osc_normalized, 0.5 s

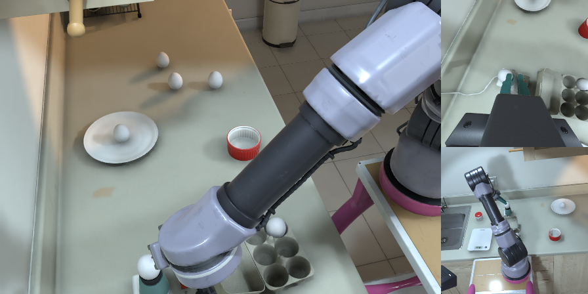R 798 -14 169, 21 -52 -83, -96 -26 -8, 12. Camera 786 404 847, -15 -68 -72, -97 23 -1

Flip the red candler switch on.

[-0.115, -0.108, -0.085, 0.542, 0.036, 0.105, 1.00]
